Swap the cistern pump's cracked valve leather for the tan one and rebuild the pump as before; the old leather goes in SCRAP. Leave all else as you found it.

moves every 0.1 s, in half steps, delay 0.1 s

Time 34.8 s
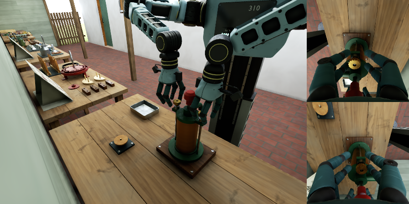C531 R513581392505600495575500566032t519476631i519524631m481527632r481476631e479499460 L539581364496600505425500434031t519524631i519476631m481474632r481524631e604488340

R553498511m500497499e505492479 L560500490m500502499
R569498467e516488435 L563498448
R551498440e518494424 L532500434
R519498432 L495500443r500492498
R480498460r500508499 L460498482r500494499
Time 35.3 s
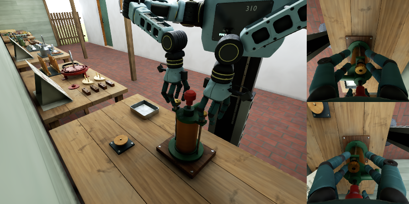C531 R521581388504600495575500566032t519476631i519524631m481524631r481473631e481498451 L546581357495600506425500434031t519524631i519476631m481476631r481526631e612487336

R443498501r500504500 L438498530r500498499
R439500545r500501500 L453498561
R459500570 L481498574m500503500
R488500551 L521500548m500507499
R523498507m500495499 L555500506m500503500
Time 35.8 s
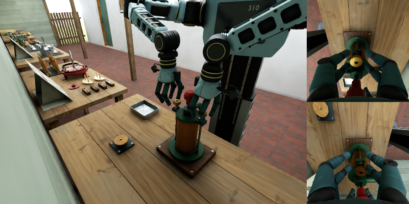C531 R512581393505600494575500566032t519476631i519524631m481525631r481476631e479499461 L540581366496600505425500434031t519524631i519476631m481475631r481524631e604487340

R537494479m500498500 L563498461e552484480
R533494474 L548498432
L517500452r500494500
L482496496r500493500
Rm500501500 L469494526r500498500
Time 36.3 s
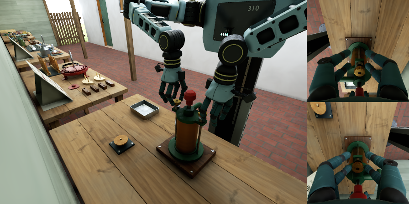C531 R517581390504600495575500566032t519476631i519524631m481524631r481476631e480499456 L547581358495600506425500434031t519524631i519476631m481476631r481525631e612486337

L473496526
hold
hold
hold
hold
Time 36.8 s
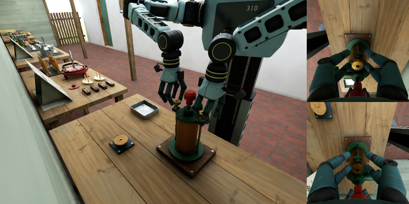C531 R517581390505600495575500566032t519476631i519524631m481524631r481476631e480499456 L542581361496600505425500434031t519524631i519476631m481476631r481524631e608486338

hold
hold
L503498501
R502500499 L504500499
hold
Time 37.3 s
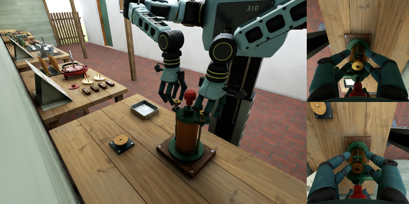C531 R517581390505600495575500566032t519476631i519524631m481524631r481476631e480499456 L543581361496600505425500434031t519524631i519476631m481476631r481524631e608486338

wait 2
L503498501
hold
R503498501500498500500t500508500i500494500m500491500r500508500 L503498501500498500500t500492500i500508500m500505500r500492500
R503498501500490500500t500510500m500490500r500510500 L503498503500492500500t500490500i500510500r500490500
R499498498500472500500t500505500i500494500m500495500r500505500e504494492 L506500504500472500500t500495500i500505500m500505500r500495500
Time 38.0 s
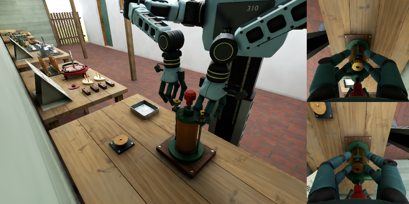C531 R517581390505600495574500567022t519482631i519520632m481520632r481480631e480499456 L543581361495600505426500433021t519518631i519481631m481478631r481520631e608486338

R495500491500430500500t500504500i500494500m500500499r500499500 L510500511500432500500t500496500i500505500m500501500r500501500
R493500486500392500500t500501499i500495498m500493498r500506498 L513500519500392500500t500499499i500503498m500506498r500494497
R495500479500364500500t500505498i500492496m500488496r500511496 L512500523500364500500t500495498i500508497m500511497r500488496
R497498480500368500500t500507497i500489495m500484495r500516495 L508498523500366500500t500494497i500511495m500514495r500484494e473454539
R499494485498406501500 L506494517500406500500r500485495
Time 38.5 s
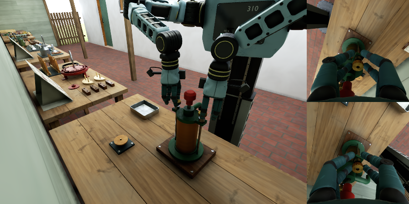C531 R515581387507600500515499599006t519488629i519511628m481519631r481480631e481500452 L544581364493600501485500401006t519512629i519490629m481480631r481520631e606480343

R502492493498448501500t500503499i500495498r500515495 L505492509500450500500i500505498r500485495
R502490499 L504490505500480500500
R503490501 L503490503
R503492501 L503492501
hold
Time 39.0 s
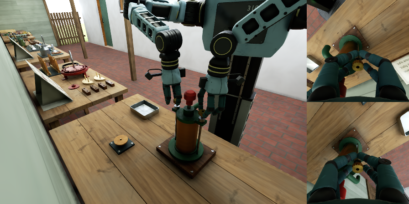C531 R515579386507600501492500600000t519491628i519506627m481519631r481480631e481499452 L544579365493600499507500400000t519509628i519494627m481480631r481520631e605476345

hold
hold
hold
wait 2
R504498501
hold
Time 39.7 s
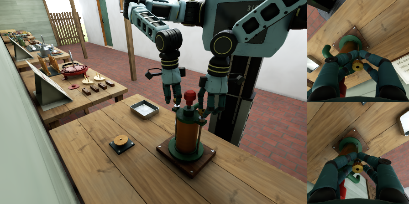C531 R515579386507600501492500600000t519491628i519506627m481519631r481480631e481499452 L544579365493600499507500400000t519509628i519494627m481480631r481520631e605476345

hold
hold
hold
hold
hold
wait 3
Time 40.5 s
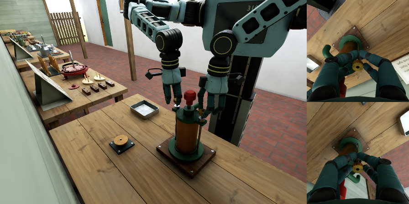C531 R515579386507600501492500600000t519491628i519506627m481519631r481480631e481499451 L544579365493600499507500400000t519509628i519494627m481480631r481520631e605476345

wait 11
R501480504 L504482501
R497466510500504500500 L509466495500504500500
R481462532500520500500 L526464472500520500500
R461474558500540500500 L545474446500540500500
R444494581500558500500 L561494421500558500500e595538437
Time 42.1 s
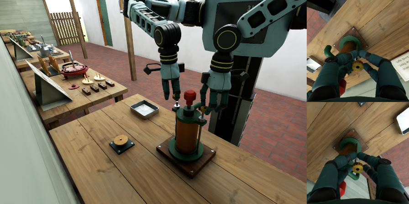C531 R513574390507600500501500600000t519491628i519506627m481519631r481480631e480498458 L547575361493600500498500400000t519509628i519494627m481480631r481519631e611475343

R436514590500570500500 L569512412500568500500e606570427
R445540585502568499500 L565540420500568500500e595592431
R461566571502562499500 L556568436500562500500e570602446
R480596552502552499500e499532532 L541598458498552501500e537600462
R495618535502544499500e497544503 L526620478497544499500e510602473
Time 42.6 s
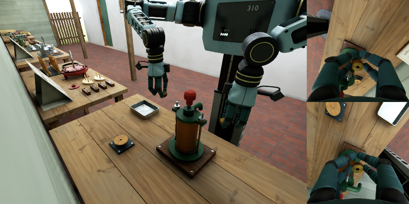C531 R502583405507600497544500590000t519491628i519506627m481519631r481480631e478503476 L559583347494600504455501411000t519509628i519494627m481480631r481519631e628492330

R505632526501538502500e493558487 L516632492497538499500e486604484
R510638522501536502500e498562477 L513640500498534501500e480600492
R514640521500534500500 L510642503498534501500
R515640520500534500500e503574473 L510642505499534503500e477602506
R515638518498532501500 L510640505499532503500e474596511
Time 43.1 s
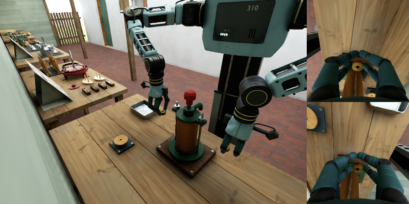C531 R503608409506600496564499577000t519491628i519506627m481519631r481480631e478512473 L561608345495600505436501423000t519509628i519494627m481480631r481519631e625508328

R514632516498528501500 L508634506499528503500e476598517
R510616511498520501500 L506618504498520501500e484590520
R506596506 L503596503e484576520
R503568503 L503570503e487554517
R503546501 L501546504e488534513
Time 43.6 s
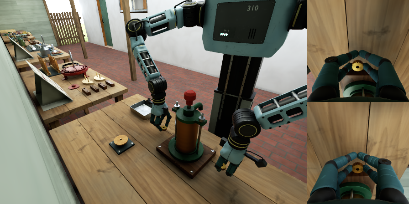C531 R505633411505600495575499566000t519491628i519506627m481519631r481480631e480526467 L562633345496600505425501434000t519509628i519494627m481480631r481519631e621526331

R503526501 L501526502501500502500e494520508
R503514501 L501514502e498510505
hold
hold
hold
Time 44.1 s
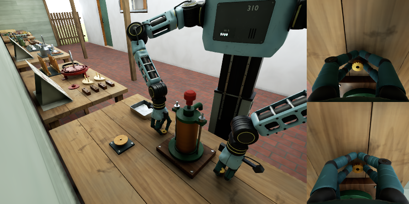C531 R505638412505600495575500566000t519491628i519506627m481519631r481480631e481529465 L562638346496600505425500434000t519509628i519494627m481480631r481519631e620531333

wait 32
Rt500496500i500504501m500490496r500510496 Lt500508503i500491504m500505499r500494499
Rt500487503i500514504m500501499r500500499 Lt500529506i500469507m500483503r500517503
Rt500480503i500523504m500510500r500491500 Lt500544504i500451505m500464501r500536501
Rt500482502i500521503m500512500r500489500 Lt500541500i500454501m500461499r500539499
Rm500511500r500489500 Lt500532495i500469497m500473497
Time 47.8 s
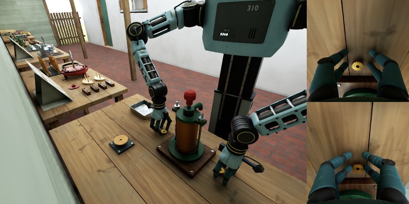C531 R505638412505600495575500566035t519473631i519524631m481526631r481474631e481529465 L562638346495600505425500434078t519549634i519454634m481453634r481546634e620531333

Rm500506500r500494500 Lt500513497
Rt500499500m500502500r500498500 Lt500503499m500495499
R503496501 L503498501t500498501
R503482501 L503484501i500499500
R503464501 L503468501
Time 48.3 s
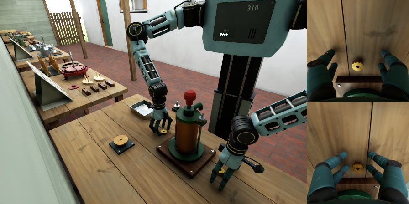C531 R505638411505600495575500566045t519469631i519530631m481531631r481469631e481529465 L562638346496600505425500434105t519561631i519440631m481440631r481560631e620531333

R498444494500488500500 L498446505506500506500
R493432487501472502500 L493430509515500514500
R488432470499446503500 L483428519533500529500
R483442457499424503500 L473434524551500544500
R480450448499408503500 L466442529564500556500
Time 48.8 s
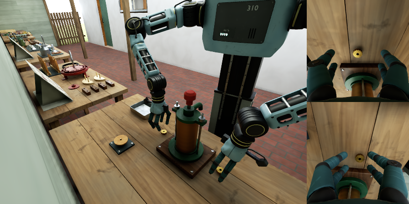C531 R503626409505600495562501579045t519469631i519531631m481531631r481469631e479524467 L560626348487598516425500434105t519560631i519439631m481440631r481560631e626526330

R478454442499400503500 L461446528570500562500
R475456441499396504500e502474453 L459448527572498566500
R476458443498396505500e504476452 L459448527574498567500
R476458443498396505500e505474454 L457448530575496569500
R476458443497396503500 L457450530575496569500
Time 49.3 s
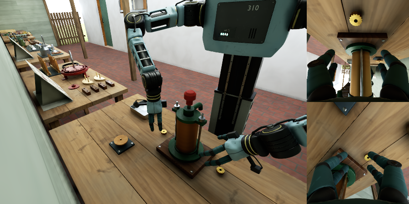C531 R498617397505600498496502600045t519469631i519531631m481531631r481469631e479518459 L551615355452566558424502435105t519560631i519439631m481440631r481560631e641537333

R476456443499396503500 L459452529570496567500
R476456443499396503500 L461456528566496562500
R476456443497394503500 L469466526553496549500
R476458445497394503500 L478474521540496537500
R476458445497394503500 L486484515525498523500
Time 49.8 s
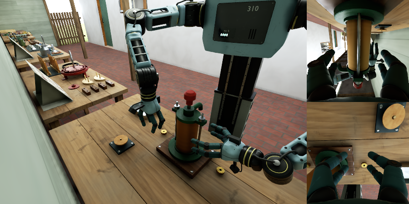C531 R493609385504600500430502572045t519469631i519531631m481531631r481469631e481515451 L543605361435512575424500435105t519560631i519439631m481440631r481560631e638554343

R476456445498396505500 L495492510515498514500
R477458447498400505500
R480462448497408503500e516490461
R484468459499424503500 L501498502
R488476470499442503500
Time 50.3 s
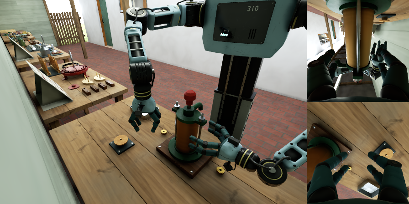C531 R488600373501600501400501505045t519469631i519531631m481531631r481469631e484513442 L542604362434500575425500434105t519560631i519439631m481440631r481560631e634558347

R492484484499464503500
R497492492498480501500
R499496498
hold
hold
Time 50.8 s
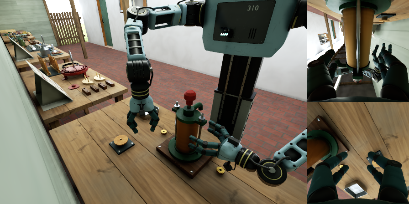C531 R487598371500600500401500489045t519469631i519531631m481531631r481469631e484512441 L541604362434500575425500434105t519560631i519439631m481440631r481560631e634558347

hold
L495498510
L486498520
L474498535
L465500544
L460500550
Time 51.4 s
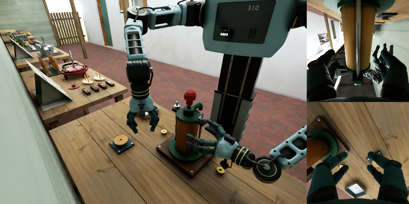C531 R487598371500600500401500489045t519469631i519531631m481531631r481469631e484512441 L538604367434500575425500434105t519560631i519439631m481440631r481560631e632559348

L460498550
L466498543
L476498534
L486500520
hold
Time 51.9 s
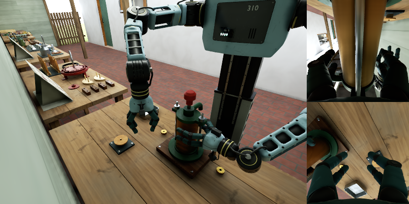C531 R487598371500600500401500489045t519469631i519531631m481531631r481469631e484512441 L531604374434500575425500434105t519560631i519439631m481440631r481560631e629561351

hold
L501498502
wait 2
Lt500489500i500512500m500512500r500488500
hold
Lt500489500i500512500m500511500r500488500
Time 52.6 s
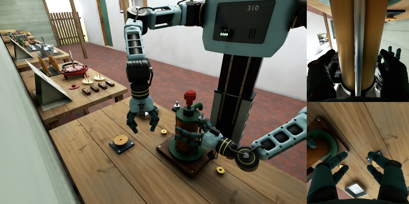C531 R487598371500600500401500489045t519469631i519531631m481531631r481469631e484512441 L531604375434500575425500434094t519555632i519444631m481445631r481555631e628561351

Lt500489500i500511500m500511500r500488500
Lt500493500i500512500m500512500r500495500
R503498501 Li500511501r500489501
Lt500479498i500534496m500534496r500466496
Lt500464494i500553486m500553486r500446485
Lt500460492i500557481m500557482r500441481
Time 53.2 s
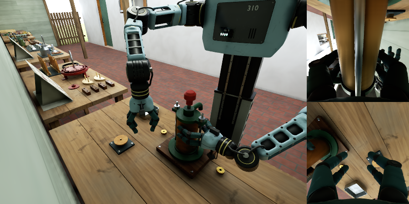C531 R487598371500600500401500489045t519469631i519531631m481531631r481469631e484512441 L531604375434500575425500434077t519547631i519454631m481454631r481547631e628561351

hold
Lt500462493i500557481m500557481r500443481
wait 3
L505484502
L505468502
L505450502500502500500
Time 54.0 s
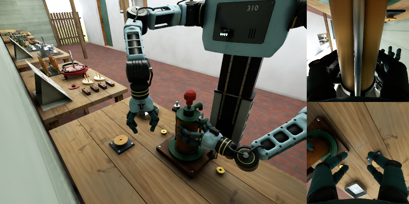C531 R486599370500600500401500489045t519469631i519531631m481531631r481469631e484512441 L531604375434501575425500434076t519546631i519454631m481454631r481546631e629561350

L503428501
L503412503
L503394503
L501378504e530456460
L501366504501500502500e530450458
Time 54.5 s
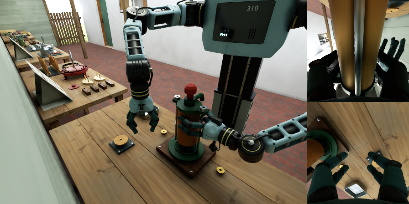C531 R487598370500600500401500489045t519469631i519531631m481531631r481469631e484512441 L531591374434501576424500434076t519546631i519454631m481454631r481546631e635557346

L501360504e526448459
L504356505e523448462
L504356505e520448466
L506358504e514448468
L511366500e514448472
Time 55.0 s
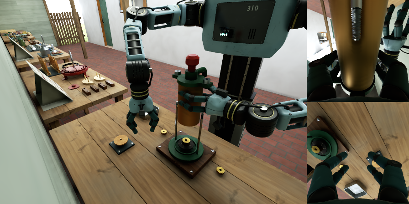C531 R486599370500600500401500489045t519469631i519531631m481531631r481469631e484512441 L530564374434501575425500434076t519546631i519454631m481454631r481546631e641547338

R506498504 L518380490e519448474
R519498506 L539412465e533458484
R539498508 L561446438e548466492
R567496510 L578474420e559472499
R593496512 L587486408e558474501
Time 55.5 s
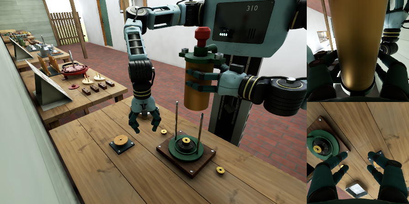C531 R491599371500600500401500489045t519469631i519531631m481531631r481469631e484511441 L538547366434501576424500434076t519546631i519454631m481454631r481546631e651536333

R615496515 L588492408e552476503
R627498517 L585492409e544476504
R633498521 L576492420e535480505
R633500521 L564490433e525486504
R622512521 L549490451e513492502
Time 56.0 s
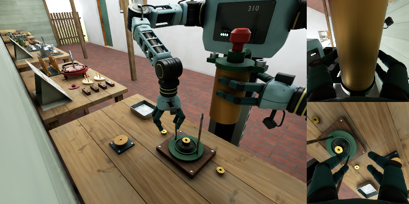C531 R513599373500600500401500489045t519469631i519531631m481531631r481469631e486510438 L553547349435500576424500435076t519546631i519454631m481454631r481546631e659532334

R604530519 L535492467e506492500
R571552515 L521492482
R543568513
R520566508 L504490501
R508554506
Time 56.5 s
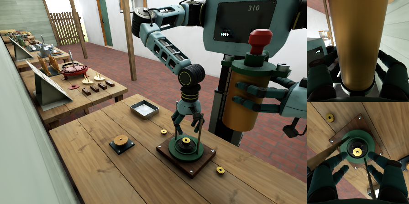C531 R530609375500600500401500489045t519469631i519531631m481531631r481469631e491515430 L559547342435500576424500435076t519546631i519454631m481454631r481546631e662530335

R505534507
L502490506
hold
R499500504
hold
hold
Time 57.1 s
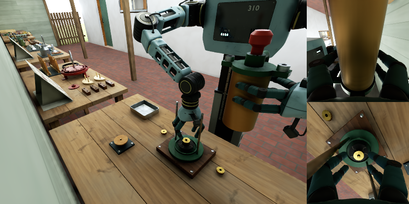C531 R530613375500600500401500489045t519469631i519531631m481531631r481469631e492518429 L559547342435500576424500435076t519546631i519454631m481454631r481546631e662530335

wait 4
R501496508 L501488510
L501486510
hold
R501498508
hold
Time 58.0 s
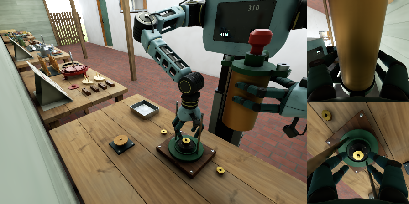C531 R530613375500600500401500489045t519469631i519531631m481531631r481469631e492518429 L559547343435500576424500435076t519546631i519454631m481454631r481546631e663530335

R500498506
hold
R499502504t500505500i500495500m500495500r500505500 L501490508
R499512504
R499524504t500505500m500495500r500505500
R499538504i500497500
R499546504i500499500r500501500
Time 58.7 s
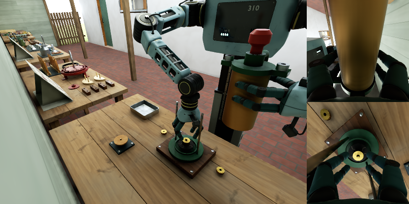C531 R530615375500600500401500489037t519474631i519527631m481527631r481473631e492519429 L559547343435500576424500435076t519546631i519454631m481454631r481546631e663530335

R499544504i500499500r500502500
R500534506m500499500r500501500
R500520506
R500508506
hold
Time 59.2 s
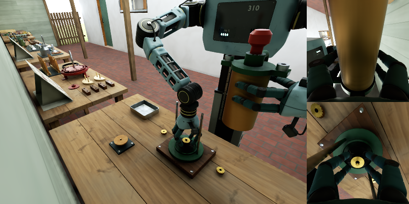C531 R530623375500600501401500489034t519475631i519525631m481525631r481475631e494524428 L559547343435500576424500435076t519546631i519454631m481454631r481546631e663530335

hold
Rt500502500i500498500m500498500r500502500
Rt500505500i500495500m500495500r500505500
Rt500505500m500495500
Rt500505500i500495500m500495500r500505500
Rt500505500i500496500m500495500r500505500
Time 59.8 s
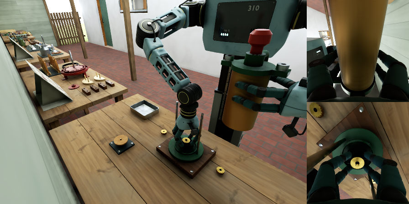C531 R529624375500600500401500489026t519479631i519521631m481521631r481479631e494524428 L559547343435500576424500435076t519546631i519454631m481454631r481546631e663530335

Rt500505500i500496500m500495500r500505500
Rt500505500i500496500m500495500r500505500
Rt500505500i500496500m500495500r500505500
Rt500505500i500496500m500495500r500505500
Rt500505500i500496500m500495500r500505500
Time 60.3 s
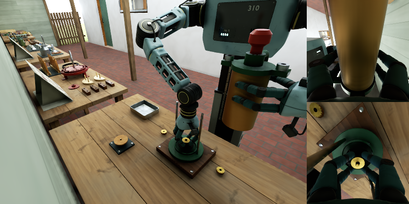C531 R529623375500600500401500489012t519487631i519515631m481514631r481486631e494524428 L559547343435500576424500435076t519546631i519454631m481454631r481546631e663530335

Rt500499500i500496500m500499500r500505500
Ri500496500m500501500r500505500
Rt500503499i500498500m500496499r500503499
Rt500508498i500495498m500490497r500506497
Ri500494497m500490496r500507496
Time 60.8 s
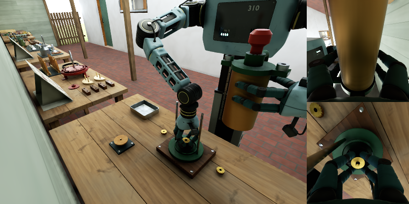C531 R529623375500600500401500489008t519488631i519512631m481513631r481489632e494524428 L559547343435500576424500435076t519546631i519454631m481454631r481546631e663530335

Rt500507498i500492496m500491496r500509496
Ri500491496m500491496r500510496
hold
Rt499506497
Rm500491496
Ri500491496r500510496
Rm500490496
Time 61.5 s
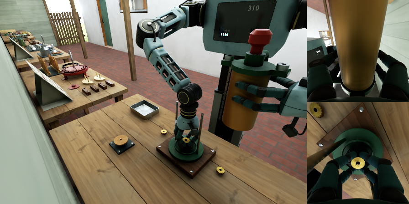C531 R530624375500600500401500489005t519490631i519511630m481511631r481490631e494524428 L559547343435500576424500435076t519546631i519454631m481454631r481546631e663530335

hold
hold
R501478504t500507497r500511495
R501454504i500490495m500489495
R499420504
R498394505t499507497i500489495m500488495r500512495
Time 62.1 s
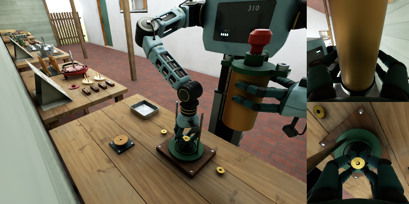C531 R530620375500600500401500489004t519490630i519511630m481511631r481490631e494523428 L559547343435500576424500435076t519546631i519454631m481454631r481546631e663530335

R484384503t499508497r500511495
R465392502r500512495
R430420499e474452535
R396452494
R374480491
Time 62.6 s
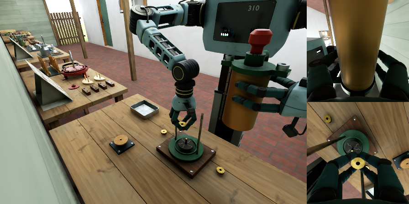C531 R520600374500600500401500489003t519491630i519510630m481511631r481490631e487510435 L559547343435500576424500435076t519546631i519454631m481454631r481546631e663530335

R365502490
R371528490
R384556490499502503500
R401586490
R416608491
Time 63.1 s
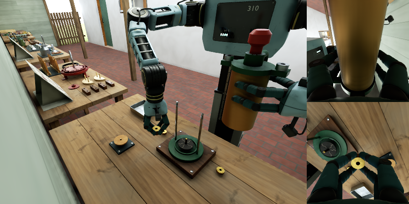C531 R497605371501600500401501489003t519491630i519510630m481511631r481490631e485513439 L559547343435500576424500435076t519546631i519454631m481454631r481546631e663530335

R432620492
R445624494
R466612499
R484596503
R498570505
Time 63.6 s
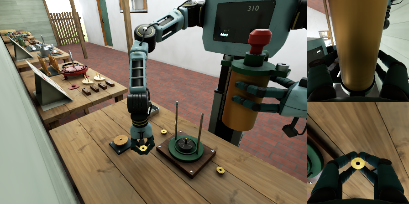C531 R484630369500600501401501490003t519491630i519510630m481511631r481490631e494532432 L559547343435500576424500435076t519546631i519454631m481454631r481546631e663530335

R502548506
R504528505
R504514505
hold
hold
